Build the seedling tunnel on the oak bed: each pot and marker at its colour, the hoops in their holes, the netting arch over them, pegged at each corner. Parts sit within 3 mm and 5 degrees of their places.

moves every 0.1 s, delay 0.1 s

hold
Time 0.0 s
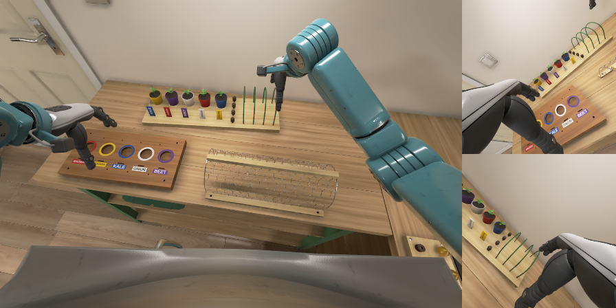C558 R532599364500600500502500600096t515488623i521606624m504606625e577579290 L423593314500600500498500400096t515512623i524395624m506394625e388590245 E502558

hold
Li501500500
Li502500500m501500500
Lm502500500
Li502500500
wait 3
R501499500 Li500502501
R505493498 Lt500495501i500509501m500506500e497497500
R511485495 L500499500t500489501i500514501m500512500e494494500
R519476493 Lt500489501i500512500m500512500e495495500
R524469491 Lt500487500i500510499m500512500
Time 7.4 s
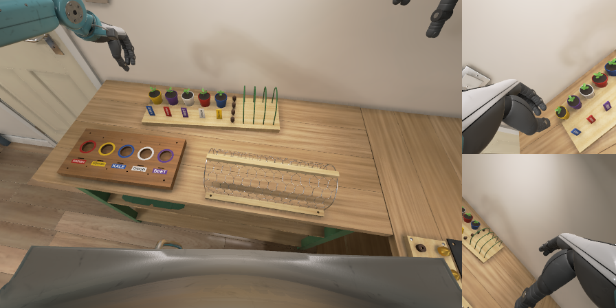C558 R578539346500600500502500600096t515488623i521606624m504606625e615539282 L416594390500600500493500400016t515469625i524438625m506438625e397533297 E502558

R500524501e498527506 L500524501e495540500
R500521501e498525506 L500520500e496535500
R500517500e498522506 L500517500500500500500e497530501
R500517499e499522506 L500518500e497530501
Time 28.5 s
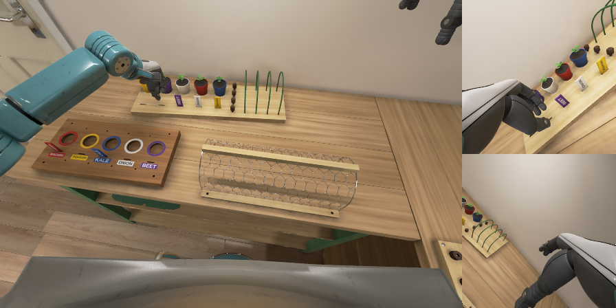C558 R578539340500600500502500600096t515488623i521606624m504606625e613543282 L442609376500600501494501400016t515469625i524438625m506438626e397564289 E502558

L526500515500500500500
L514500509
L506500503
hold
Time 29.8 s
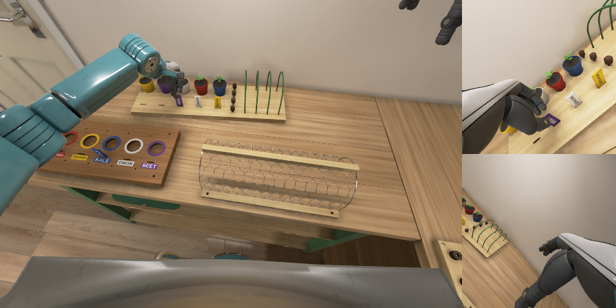C558 R578539340500600500502500600096t515488623i521606624m504606625e613543282 L451615382500600500494500400016t515469625i524438625m506438626e411566296 E502558

L500507500
hold
L500500500
hold
Lt500495500i500503500m500503500
Lt500493500i500505500m500505500
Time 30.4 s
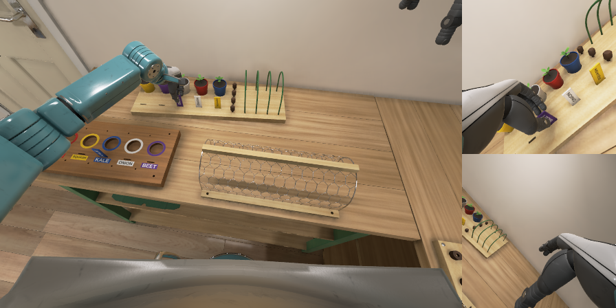C558 R578538340500600500502500600096t515488623i521606624m504606625e613543282 L451618382500600500494500400016t515469625i524438625m506438626e412567295 E502558

Lt500493500i500505500m500505500
Lt500494500i500505500m500506500
Lt500494500i500505500m500506500
Li500506500m500506500
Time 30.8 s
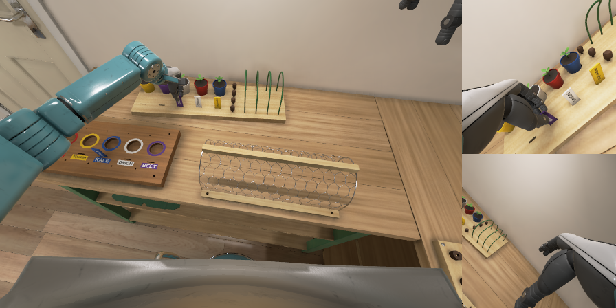C558 R578538340500600500502500600096t515488623i521606624m504606625e613543282 L451618382500600500494500400004t515462625i524443626m506443626e412567295 E502558

Lt500497499i500502500m500501499
Lt500493497i499502499m500501498
Lm500501498
Lt501494498
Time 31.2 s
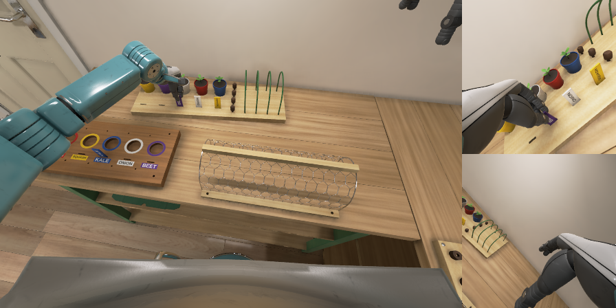C558 R578538340500600500502500600096t515488623i521606624m504606625e613543282 L451618382500600500494500400000t515460625i524446626m506445626e412567295 E502558

L500499500m500503499
L500492500
L500484499
L499483492
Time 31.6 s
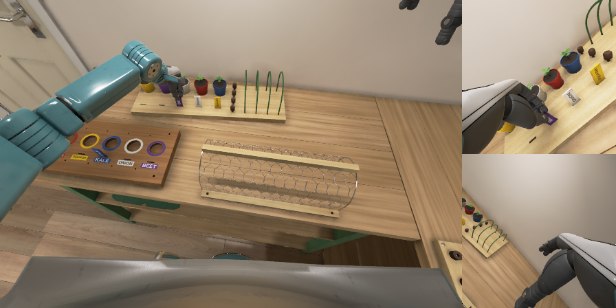C558 R578539340500600500502500600096t515488623i521606624m504606625e613543282 L451617382500600500494500400000t515460625i523445626m507445625e411567295 E502558

L496487482
L492491469501501500500e469500484
L490494458e463501477
L489497451501501500500e462502472
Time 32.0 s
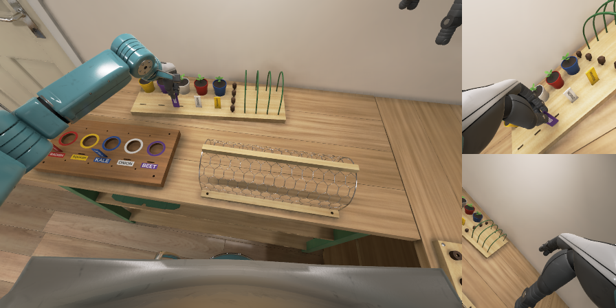C558 R578539340500600500502500600096t515488623i521606624m504606625e613543282 L449611373500600502493502400000t515460625i523445626m507445625e399566289 E502558

L489498448501501500500
L489499447
L489500448500501500500
L489500448501502499500
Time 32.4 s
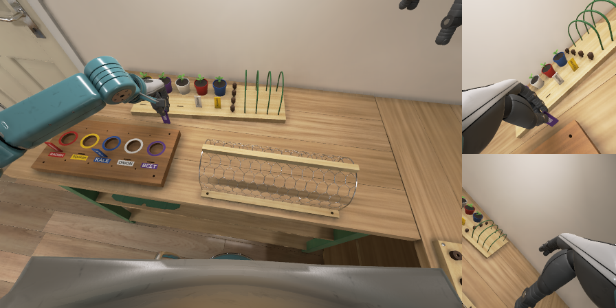C558 R578538340500600500502500600096t515488623i521606624m504606625e613543282 L445610354500600504492504400000t515460625i523445626m507445625e388567279 E502558

L488500448
L489500451501501500500
L490500456
L493500466500501500500
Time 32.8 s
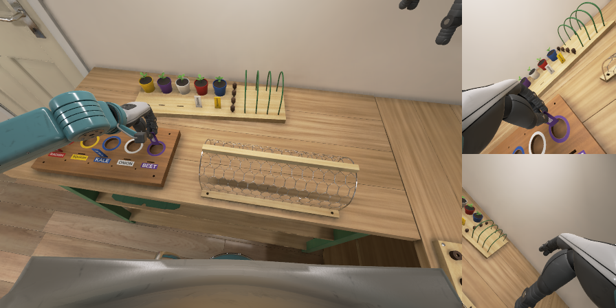C558 R578538340500600500502500600096t515488623i521606624m504606625e613543282 L440610330501600506490506401000t515460625i523445626m507445625e374562261 E502558

L495500478
L497501490
L499501497
hold
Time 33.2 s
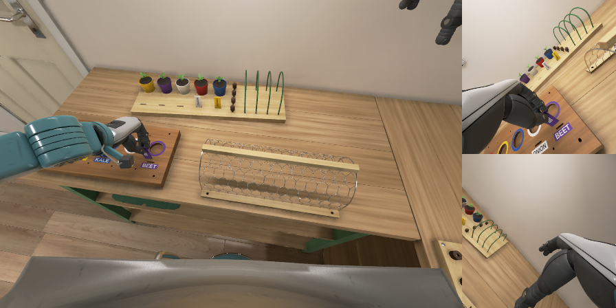C558 R578538340500600500502500600096t515488623i521606624m504606625e613543282 L438610322501600506489506401000t515460625i523445626m507445625e371560257 E502558

hold
hold
L500505498501503499500
L501510495502506498500
L500509496502505499500
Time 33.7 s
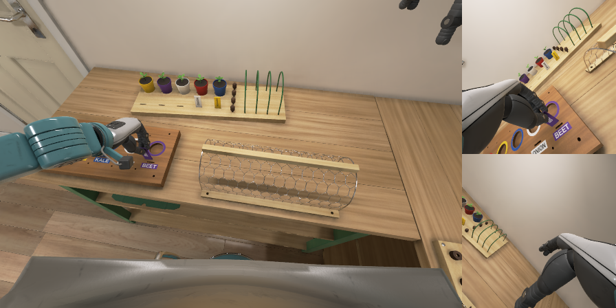C558 R578538340500600500502500600096t515488623i521606624m504606625e613543282 L438611321501600506488507401000t515460625i523445626m507445625e371559256 E502558

L499505500
L499503502
L500503502
L500504501
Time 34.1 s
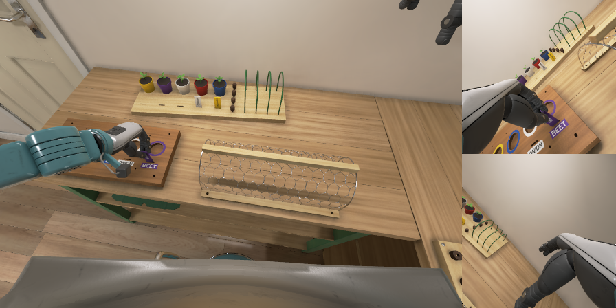C558 R578538340500600500502500600096t515488623i521606624m504606625e613543282 L438613321503600508483508402000t515460625i523445626m507445625e370559254 E502558

L500505500e500499501
L500504499
hold
hold
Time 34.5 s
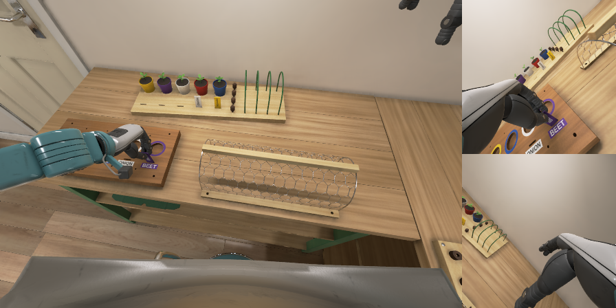C558 R578539340500600500502500600096t515488623i521606624m504606625e613543282 L438615321503600508483508402000t515460625i523445626m507445625e370559254 E502558

hold
L500502500
L500504500
L500505500
L500505500
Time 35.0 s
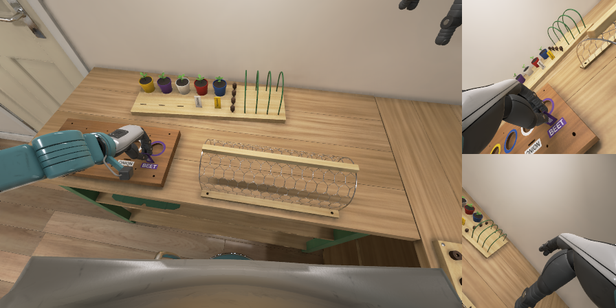C558 R578539340500600500502500600096t515488623i521606624m504606625e613544282 L438616321503600508483508402000t515460625i523445626m507445625e371560254 E502558

hold
hold
Lt500496499i500501499m500502499
Lt500499500i500501500m500501500
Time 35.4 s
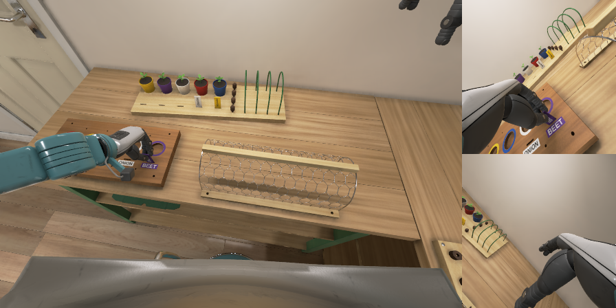C558 R578539340500600500502500600096t515488623i521606624m504606625e613544282 L438617321503600508483509402000t515460625i523445626m507445625e371560254 E502558

Lt500501500i500499500m500499500
Lt500501500i500499500m500498500
Lt500502500i500498500m500498500
Lt500503500i500497500m500497500
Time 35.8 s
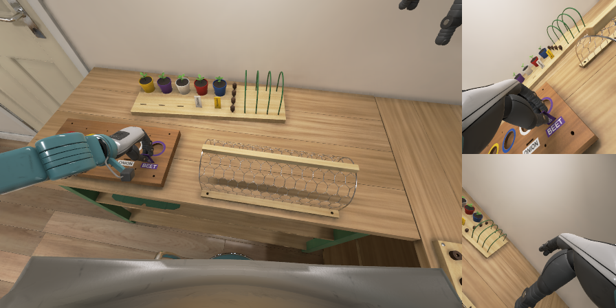C558 R578539340500600500502500600096t515488623i521606624m504606625e613544282 L438617321503600508483508402002t515461625i524444626m507444626e371560254 E502558

Lt500506500i500494500m500495500
Lt500507500m500495500
hold
hold
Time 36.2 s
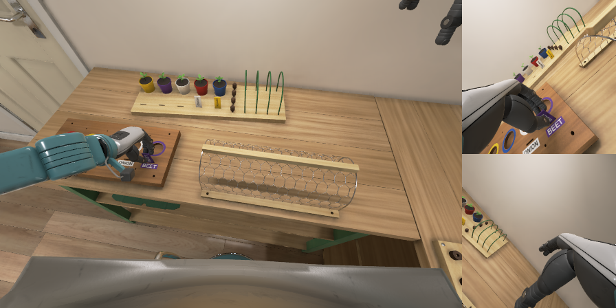C558 R578539340500600500502500600096t515488623i521606624m504606625e613544282 L438618321503600508483508402013t515467625i524438626m507439626e371560254 E502558

hold
hold
L500498500
L500491500
L501483502
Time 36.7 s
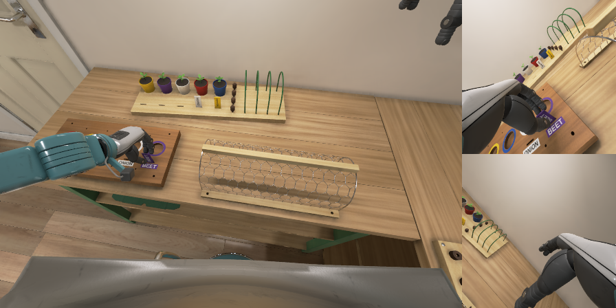C558 R578539340500600500502500600096t515488623i521606624m504606625e613543282 L438617320503600508483508402016t515469625i524438626m507438626e371560254 E502558

L505481509499499500500
L510484519
L517490533499498500500
L522495543498498501500
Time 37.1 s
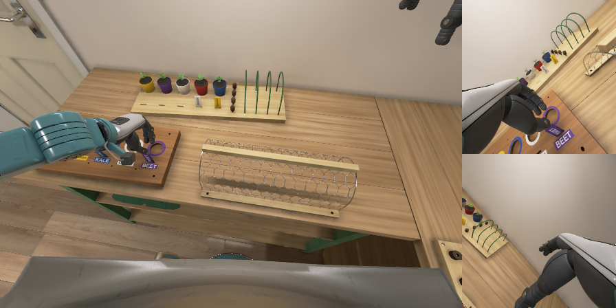C558 R578539340500600500502500600096t515488623i521606624m504606625e613544282 L441610326503600507485508401016t515469625i524438626m507438626e372560258 E502558

L525499548498498501500e534517543
L526500550498498500500e536511542
L526500550499497500500
L526499550499497501500
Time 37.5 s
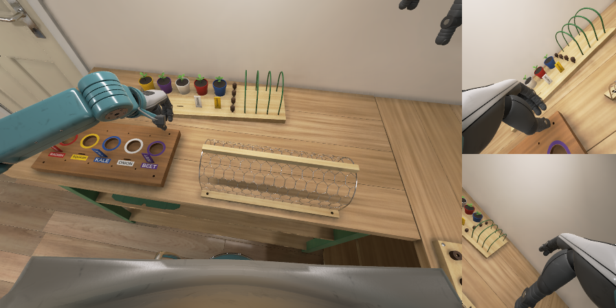C558 R578538340500600500502500600096t515488623i521606624m504606625e613543282 L452609347502600504488504401016t515469625i524438626m507438626e386567276 E502558

L525500550499498501500
L525500549499498501500
L524500547499497500500
L522500544
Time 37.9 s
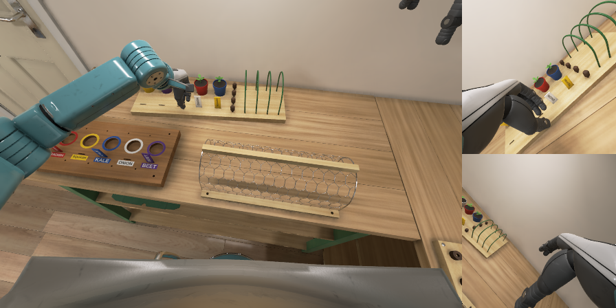C558 R578538340500600500502500600096t515488623i521606624m504606625e613543282 L462609368500600501491501400016t515469625i524438626m507438626e404568291 E502558

L517501534500498500500
L510501522
L504500511
hold
